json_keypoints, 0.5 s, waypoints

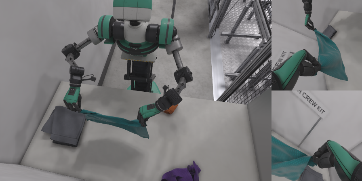R 606 -229 1167, 38 1 -93, 93 0 38, 0, tips 15 40 124, 22 50 126, 3 44 124, -13 47 121, -28 49 109. L 606 154 1167, 41 -9 -91, -12 98 -16, 0, tips 18 -44 124, 22 -51 126, 7 -52 126, -13 -47 122, -28 -49 110. Base. Camera 855 219 1950, -47 -16 -87, -20 98 -8
{"right": {"points": [560.8, -229.7, 1278.5, 596.8, -228.9, 1163.6, 615.3, -228.9, 1171.1], "thumb": [15.5, 40.3, 124.4], "index": [21.5, 50.3, 125.7], "middle": [3.1, 44.4, 124.0], "ring": [-12.7, 46.8, 121.4], "little": [-28.0, 49.0, 109.4]}, "left": {"points": [556.8, 165.5, 1275.8, 605.1, 164.2, 1165.5, 607.6, 144.6, 1168.7], "thumb": [17.8, -44.5, 124.1], "index": [22.1, -51.4, 126.0], "middle": [7.3, -51.7, 126.2], "ring": [-12.7, -46.8, 121.8], "little": [-27.5, -49.1, 109.6]}, "base": [0.0, 0.0, 0.000]}

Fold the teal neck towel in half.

{"right": {"points": [560.7, -229.7, 1278.5, 596.8, -228.9, 1163.6, 615.3, -228.9, 1171.2], "thumb": [21.0, 78.0, 102.3], "index": [18.2, 26.5, 113.4], "middle": [5.5, 36.1, 118.7], "ring": [-12.7, 47.2, 121.7], "little": [-27.9, 49.0, 109.4]}, "left": {"points": [556.7, 165.6, 1275.8, 605.1, 164.2, 1165.6, 607.6, 144.6, 1168.7], "thumb": [20.2, -81.4, 102.8], "index": [18.5, -26.6, 113.6], "middle": [4.6, -39.0, 119.5], "ring": [-12.7, -47.5, 121.7]}}
